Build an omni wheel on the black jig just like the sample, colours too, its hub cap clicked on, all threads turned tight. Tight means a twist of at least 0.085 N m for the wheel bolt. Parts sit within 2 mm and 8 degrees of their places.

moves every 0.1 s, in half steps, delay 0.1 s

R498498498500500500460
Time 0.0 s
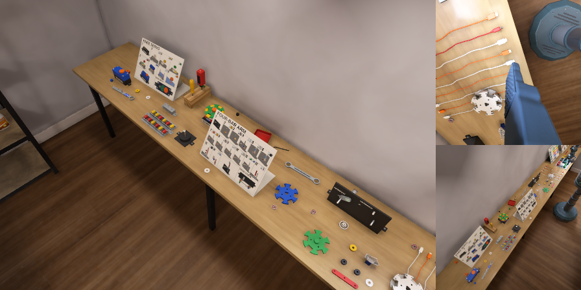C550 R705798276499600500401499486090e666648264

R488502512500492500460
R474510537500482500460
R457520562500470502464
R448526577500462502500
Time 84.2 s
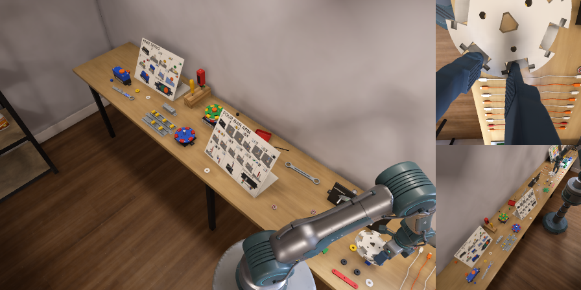C550 R662798359501600500589499546035e611653348

R421484576502478502500
R421482576502476502500
R423484573500478502500
R430486568502480502500
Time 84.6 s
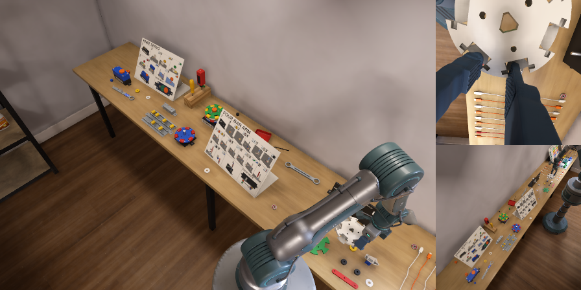C550 R646795375501600500580499560035e603647357

R440488556502482502500
R454488542502486502500
R473492523
hold
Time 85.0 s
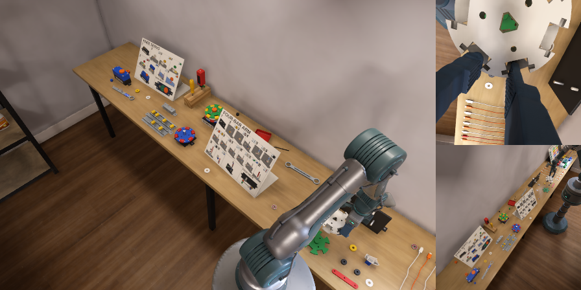C550 R634793387501600500571499570035e595644365

hold
hold
hold
hold
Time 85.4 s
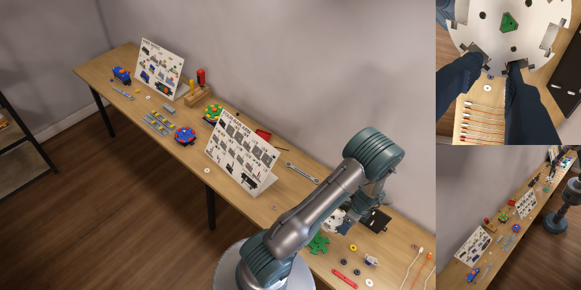C550 R633793388500600501571499570035e595644365

R497496496
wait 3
B501501500
B503503500
B507506500
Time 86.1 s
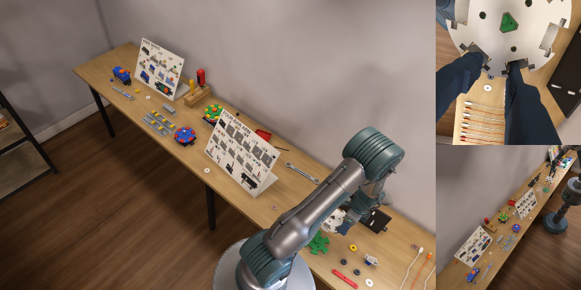C550 R633793388500600501571499570035e595644365

B511510500
B515515500
B519518500
B522522500
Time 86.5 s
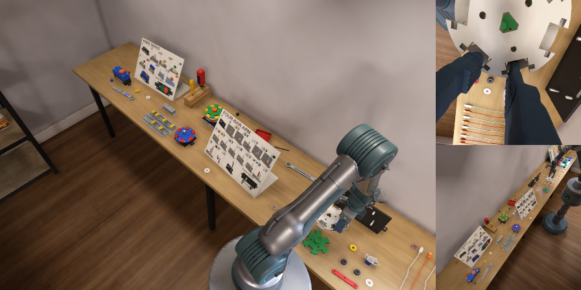C550 R628793391500600501571499570035e590644369

B526525500
B529529500
B533531500
B536534500
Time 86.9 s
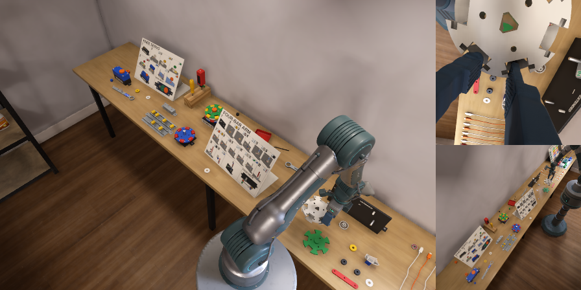C550 R617793400500600501571499570035e579644377

B540537500
B542541500
B545543500
B547545500
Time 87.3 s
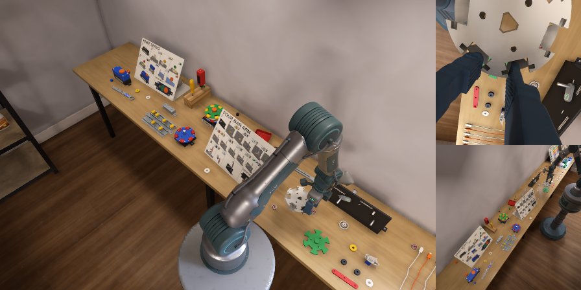C550 R600793413500600501571499570035e562644390

B549547499
B551550499
B553551500
B555553500
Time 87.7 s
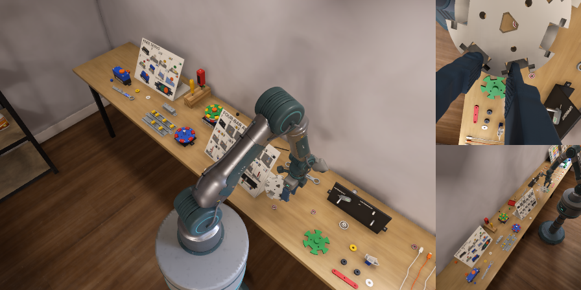C550 R578793429500600501571499570035e540644407

B556554500
B557554500
B557555500
B558555500
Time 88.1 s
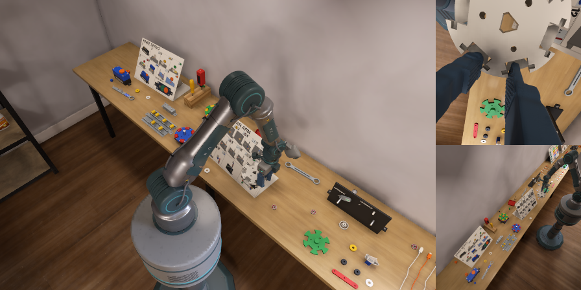C550 R553793449500600501571499570035e515644426

B558556500
B558556500
B557555500
B557554500
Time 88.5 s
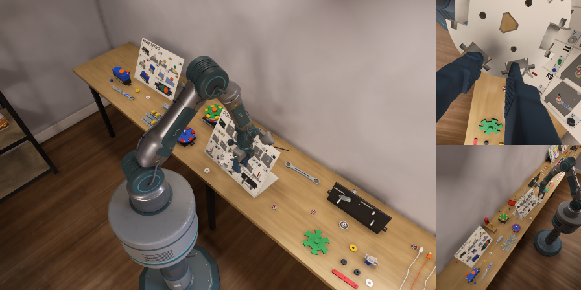C550 R527793468500600501571499570035e489644446

B556554500
B555553500
B553551500
B551549500
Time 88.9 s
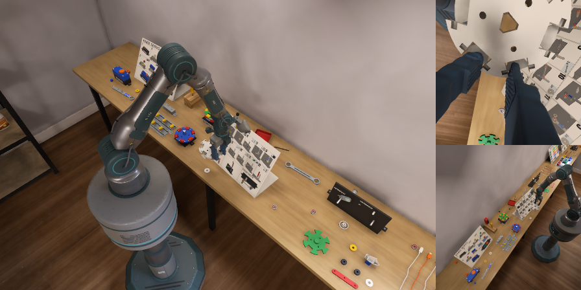C550 R502793488500600501571499570035e464644465

B549548499
B548546499
B545543500
B543541500
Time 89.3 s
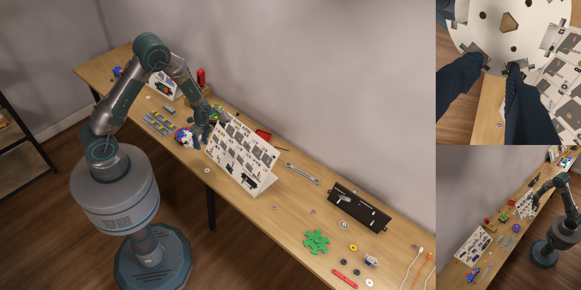C550 R480793504500600501571499570035e442644482

B540538500
B537535500
B533532500
B530529500
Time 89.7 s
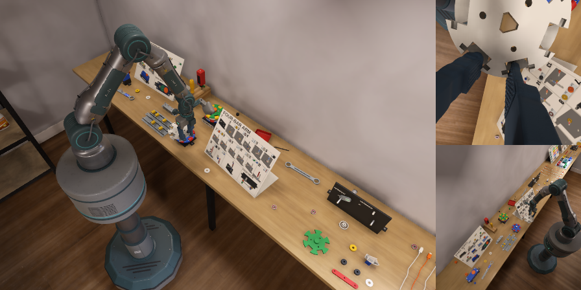C550 R462793519501600501571499570035e424644496

B527526500
B523522500
B519519500
B515515500
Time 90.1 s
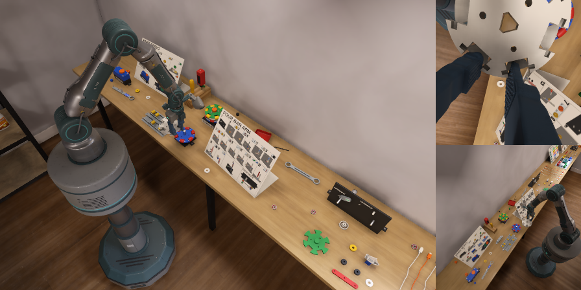C550 R449793528501600501571499570035e411644505

B512511500
B508507500
B504504500
hold
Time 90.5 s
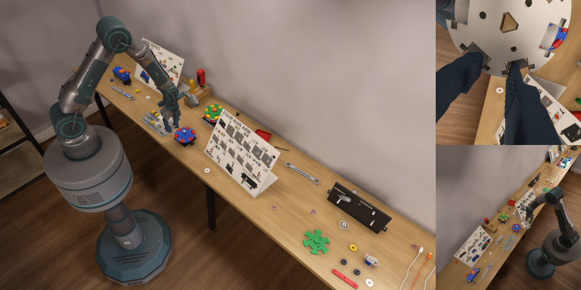C550 R444793532501600501571499570035e406644509

hold
hold
hold
R513490516
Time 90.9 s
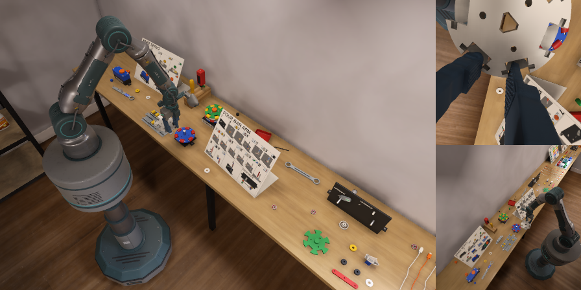C550 R443793532500600501571499570035e405644510

R530484534
R547494553
R555514564
R557536566
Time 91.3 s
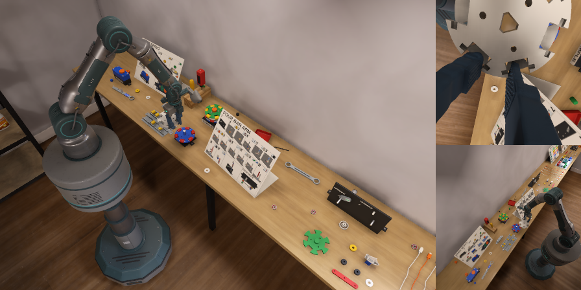C550 R449792539500600500571500570035e406646512

R552552558502498500500
R540570546
R530582534
R518588521
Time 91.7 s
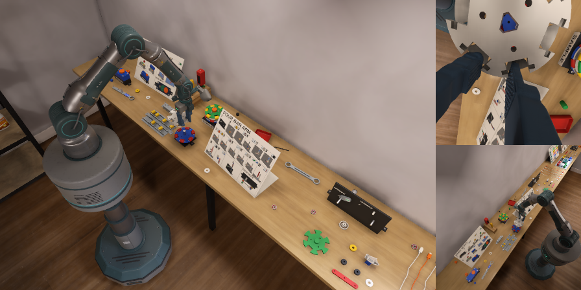C550 R460802551499600500571500571035e414659520

R512588512
R505580505
R502566502
R498546498
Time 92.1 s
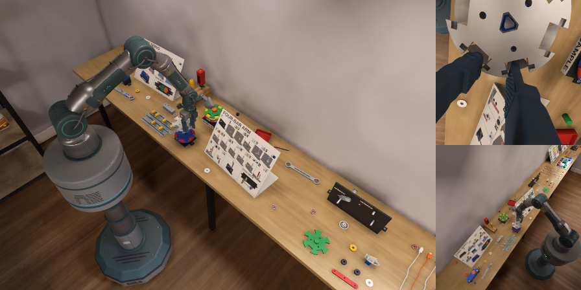C550 R463820555500600500571500571035e421675526

R497528496
R497512496
hold
hold
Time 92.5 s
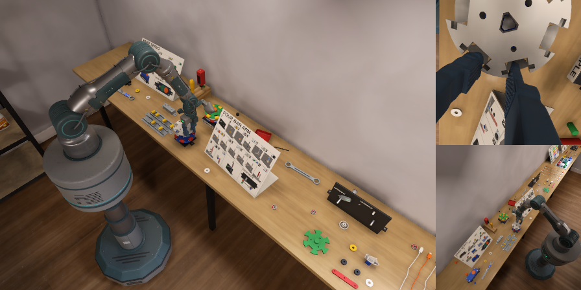C550 R463828555500600501571499571035e423681528

hold
R498504500
R498512500
R498516498
R500514498
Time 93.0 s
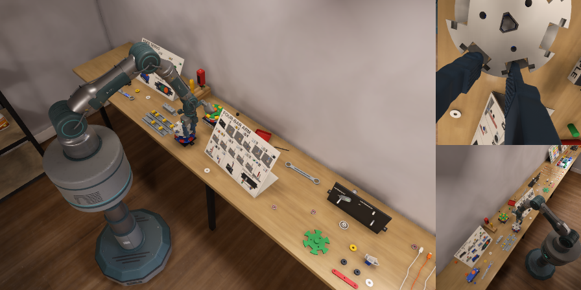C550 R463830555500600501571499571035e424682528

R498512498
R498508498
R498504498
hold
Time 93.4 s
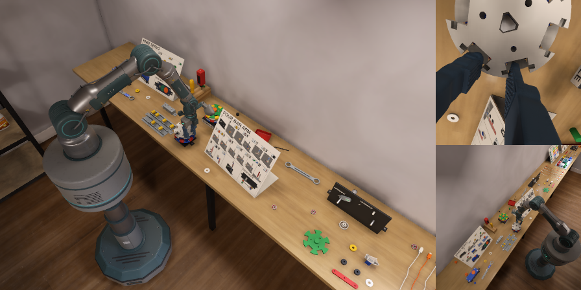C550 R463833555500600501571499571035e424685529

hold
hold
R498502498
R498510498
R498516498
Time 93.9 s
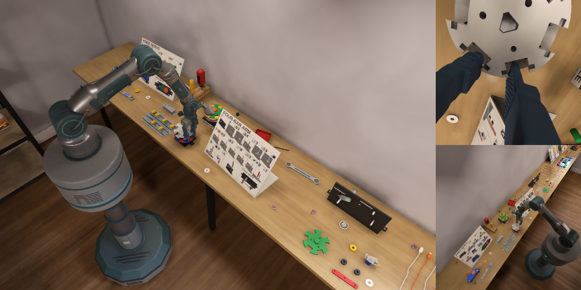C550 R463833555500600501571499571035e425685529

R500514498
R500510500
R500506500502498500500
R498502498502502500500
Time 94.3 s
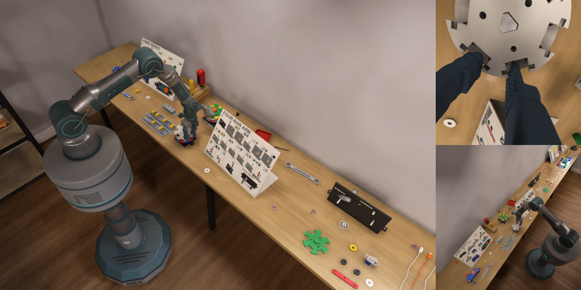C550 R463837555500600501571500571035e425688529

R497500496500506500500
R498500498500502500500
R500500500500496500500
R500500500500498500500
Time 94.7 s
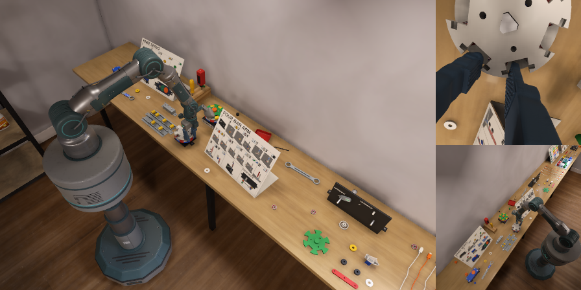C550 R463838555500600501571499570035e426689529

R498500498500504500500
R497500496502504500500
R498500498
R500500500500500500500
